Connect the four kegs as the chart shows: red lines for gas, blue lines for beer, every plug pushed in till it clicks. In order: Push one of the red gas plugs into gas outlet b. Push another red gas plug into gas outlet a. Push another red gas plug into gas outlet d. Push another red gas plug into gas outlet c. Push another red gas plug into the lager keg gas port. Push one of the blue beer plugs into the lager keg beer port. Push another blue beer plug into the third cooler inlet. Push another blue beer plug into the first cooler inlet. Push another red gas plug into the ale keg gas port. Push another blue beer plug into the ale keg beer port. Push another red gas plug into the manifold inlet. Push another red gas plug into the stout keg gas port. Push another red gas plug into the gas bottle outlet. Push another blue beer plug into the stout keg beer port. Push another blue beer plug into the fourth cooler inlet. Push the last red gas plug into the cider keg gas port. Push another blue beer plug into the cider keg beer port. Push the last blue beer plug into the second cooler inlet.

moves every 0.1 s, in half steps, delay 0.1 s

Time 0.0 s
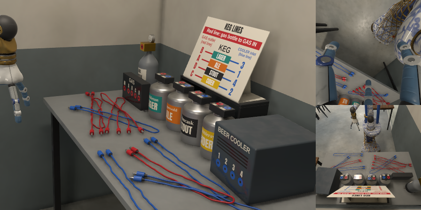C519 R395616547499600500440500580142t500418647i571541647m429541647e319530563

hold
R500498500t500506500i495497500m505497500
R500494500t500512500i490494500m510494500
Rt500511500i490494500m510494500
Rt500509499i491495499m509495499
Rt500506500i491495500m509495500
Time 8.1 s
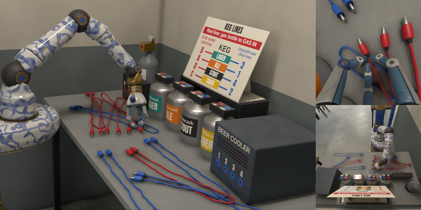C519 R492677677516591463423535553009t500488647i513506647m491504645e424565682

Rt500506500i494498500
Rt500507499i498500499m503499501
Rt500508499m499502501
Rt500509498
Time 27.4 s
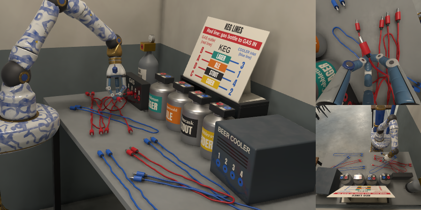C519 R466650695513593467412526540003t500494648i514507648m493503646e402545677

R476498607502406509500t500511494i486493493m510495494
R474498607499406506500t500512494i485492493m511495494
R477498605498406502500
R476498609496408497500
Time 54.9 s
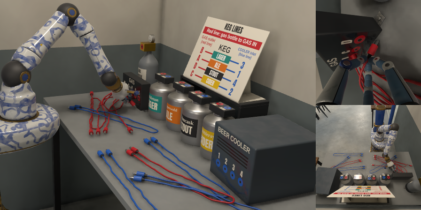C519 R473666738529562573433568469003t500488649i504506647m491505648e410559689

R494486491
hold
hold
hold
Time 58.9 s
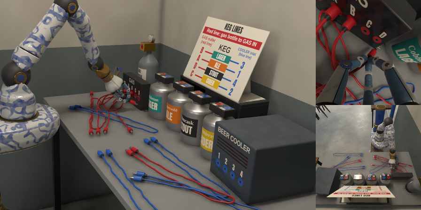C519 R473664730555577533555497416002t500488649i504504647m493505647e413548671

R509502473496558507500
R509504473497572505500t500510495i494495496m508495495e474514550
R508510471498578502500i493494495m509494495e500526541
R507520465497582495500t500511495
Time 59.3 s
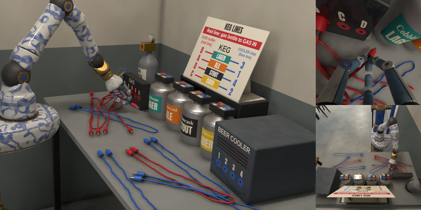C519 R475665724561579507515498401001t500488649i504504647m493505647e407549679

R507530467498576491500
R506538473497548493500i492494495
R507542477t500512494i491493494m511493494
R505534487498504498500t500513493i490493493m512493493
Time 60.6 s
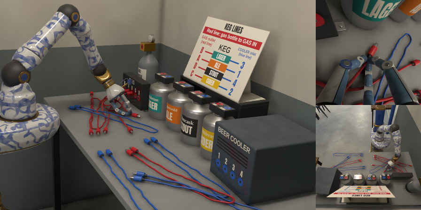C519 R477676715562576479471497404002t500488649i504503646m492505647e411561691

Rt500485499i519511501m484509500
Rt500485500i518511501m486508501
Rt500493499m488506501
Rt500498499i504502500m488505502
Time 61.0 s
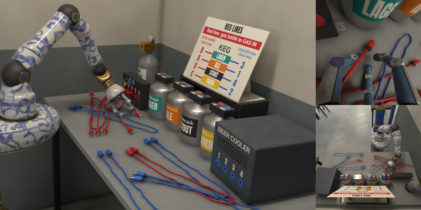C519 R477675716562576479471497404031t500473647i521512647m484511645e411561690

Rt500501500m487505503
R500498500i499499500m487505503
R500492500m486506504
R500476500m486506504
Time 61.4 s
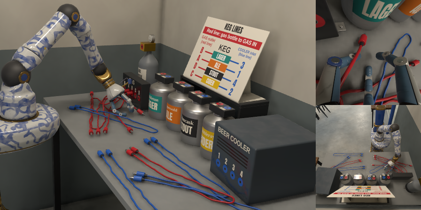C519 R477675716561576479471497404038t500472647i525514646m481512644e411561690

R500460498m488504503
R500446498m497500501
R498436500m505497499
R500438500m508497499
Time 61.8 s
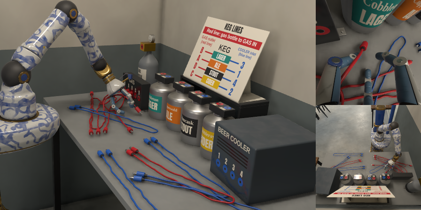C519 R477668715562576479471497404046t500472647i525514646m467517648e409556686

R500446500
R500460500
R500472500
R502486500
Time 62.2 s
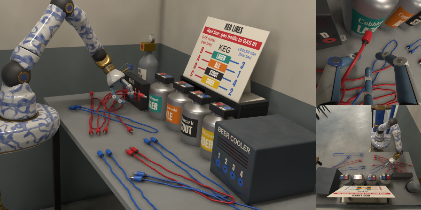C519 R477656716562576479471497404041t500472647i525514646m475515647e407550681

R502494500
hold
hold
hold
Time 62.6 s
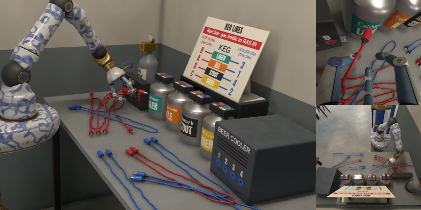C519 R477654716562576479471497404041t500472647i525514646m475514647e406549680

hold
hold
hold
hold
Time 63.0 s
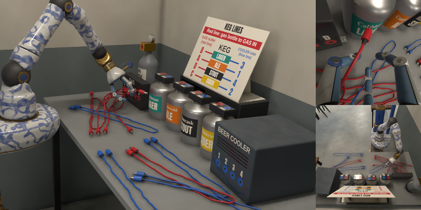C519 R477654716562576479471497404041t500472647i525514646m475514647e406549680

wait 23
Rt500500499
hold
hold
hold
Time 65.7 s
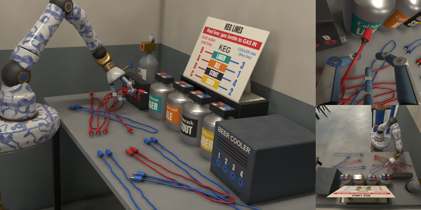C519 R477654716562576479471497404041t500472646i525514646m475514647e406549680

Rt500500501
hold
hold
hold
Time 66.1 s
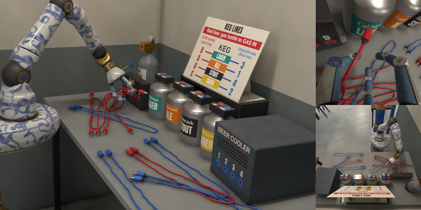C519 R477654716562576479471497404041t500472647i525514646m475514647e406549680

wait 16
Rt500500499
hold
hold
hold
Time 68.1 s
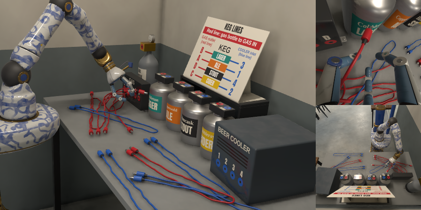C519 R477654716562576479471497404041t500472646i525514646m475514647e406549680

hold
Rt500500501
hold
hold
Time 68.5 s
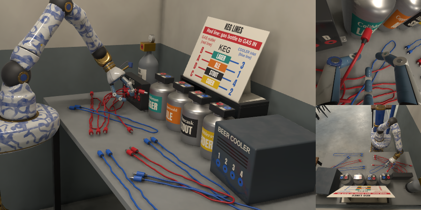C519 R477654716562576479471497404041t500471646i525514646m475514647e406549680

hold
hold
hold
hold
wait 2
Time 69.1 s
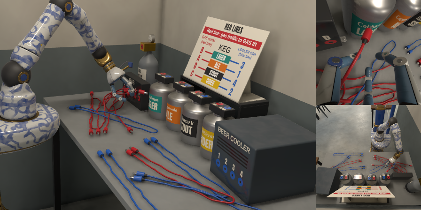C519 R477654716562576479471497404041t500472647i525514646m475514647e406549680

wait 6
Rt500501499
hold
hold
hold
Rt500499500
Rt500499501
hold
hold
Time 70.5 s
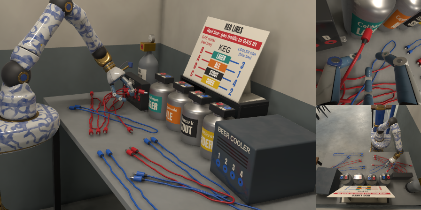C519 R477654716562576479471497404041t500472646i525514646m475514647e406549680

hold
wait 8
Rt500501499
hold
hold
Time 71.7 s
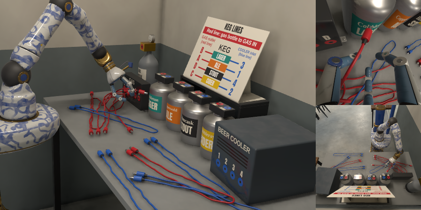C519 R477654716562576479471497404041t500472647i525514646m475514647e406549680

hold
hold
hold
Rt500499501
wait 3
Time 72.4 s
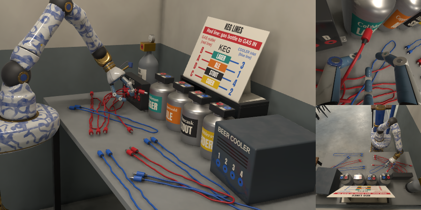C519 R477654716562576479471497404041t500471647i525514646m475514647e406549680

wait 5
Rt500501500
hold
hold
Rt500500499
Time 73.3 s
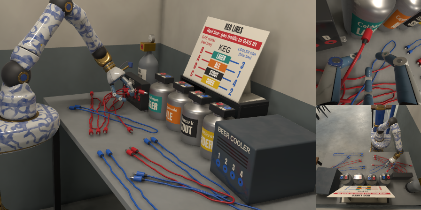C519 R477654716562576479471497404041t500472647i525514646m475514647e406549680

hold
Rt500502499i499500500m502499499
Rt500504500i496498500m505497499
Rm505497500
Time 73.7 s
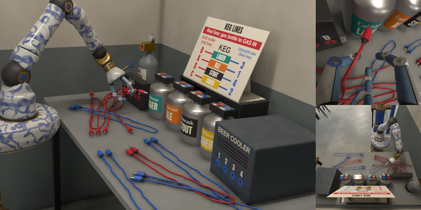C519 R477654716562576479471497404039t500473646i524514646m476514646e406549680

Rt500503500i496498500
Rt500504500i496498500m504498500
Ri496498500m504497500
Rt500504500i496498500m504497500
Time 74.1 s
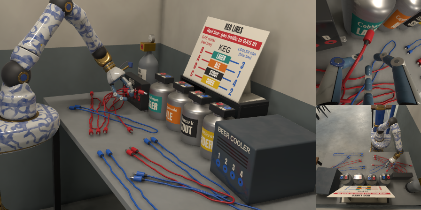C519 R477654716562576479471497404028t500478646i519511647m481511647e406549680

Rt500504500i496497500m504498500
Rt500504500i496497500m505498500
Rt500504500i496497500m505498500
Rt500504500i496498500m504497500
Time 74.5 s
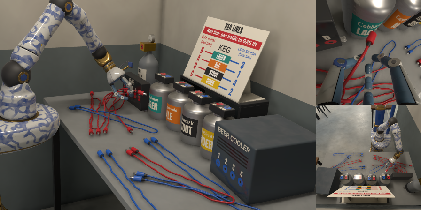C519 R477654716562576479471497404018t500482646i515508647m486508647e406549680

Rt500504501i495498500m505497500
Rt500504501i495498500m505497500
Rt500505500i495497500m505497500
Rt500506500i495497500m505497500
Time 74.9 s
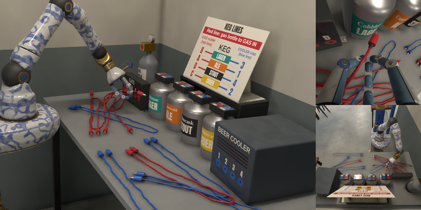C519 R477654716562576479471497404008t500487647i510506647m491505647e406549680

Rt500506500i495497500m505497500
Rt500506500i495497500m506497500
R494498499500498502500t500507499i494496499m507496499
R484498499497494504500t500508499i493496499
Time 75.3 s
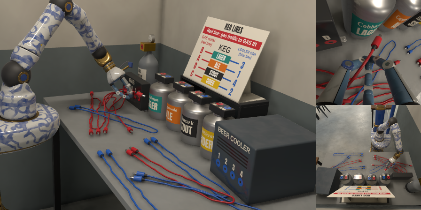C519 R477654716561576479471497404000t500492648i507504649m494504649e406549680

R469496504492484511500t500506497i493496496m508495495
R453492513486474518500t500511495i487493493m513492492
R443492521483462523500t500514492i483490489m517490489
R439492530480452529500m518490489
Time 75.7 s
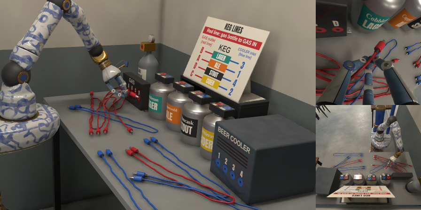C519 R469653717557580482486488402000t500493649i506504649m494503649e405547678

R441494539479444533500t500514493
R444494544479438534500
R446496546481430535500i483490489
R445498548483424535500
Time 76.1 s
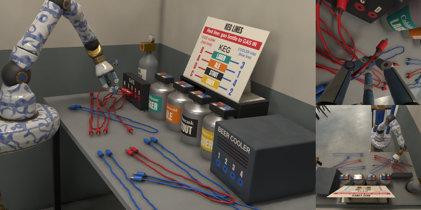C519 R457653726544589490531475408000t500494648i506504649m495504649e405545674

R447500549485420532500
R448502547490418531500
R446506544494416529500
R445508542498414528500
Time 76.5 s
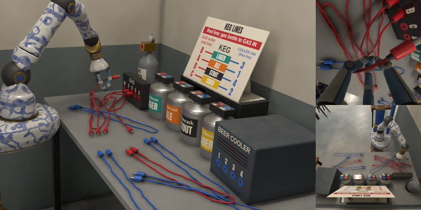C519 R444653736525597501581479445000t500494648i506504649m495504649e411546670

R443510540503414525500e544524484
R443514538507416524500e547528487
R442518535510418520500
R442522533513422517500
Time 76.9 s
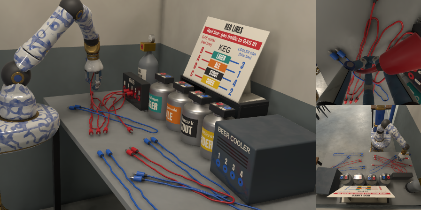C519 R432656744504599512600496502000t500494648i506504649m495504649e419551667

R443528531516428513500
R445534530518436512500
R448542526518446512500
R453550523516454509500
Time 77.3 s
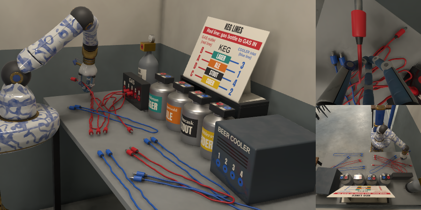C519 R421661750489598519589501546000t500494648i506504649m495504649e430560667

R464552517511470504500
R473548511
R484536507502498500500e498514522
R493524505
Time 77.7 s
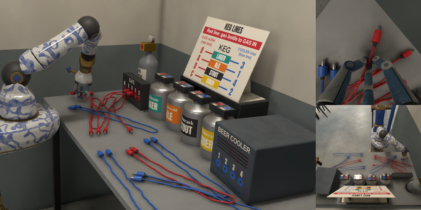C519 R412671754480595523576500565000t500494648i506504649m495504649e435569671

R498512502
hold
hold
hold
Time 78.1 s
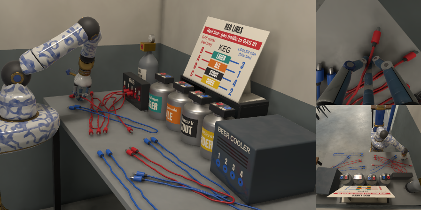C519 R411675755480595524576500565000t500494648i506504649m495504650e435570673

hold
hold
hold
hold
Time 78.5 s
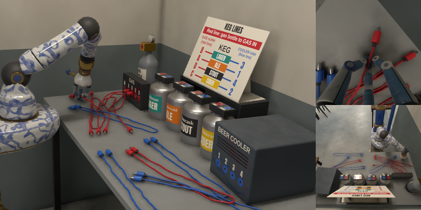C519 R411675755480595524576500565000t500494648i506504649m495504650e435570673

Rt500510494i486492491m514491490
Rt500496498i500500496m500499496
Rt500483499i515508498m485508497
Rt500474500i520511498m480511498
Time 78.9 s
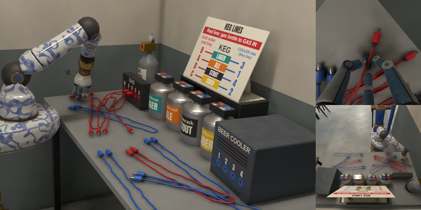C519 R411675755480595524576500565000t500492647i507504648m493504648e435570673

Rt500481500
Rt500491499
hold
Rm498501500
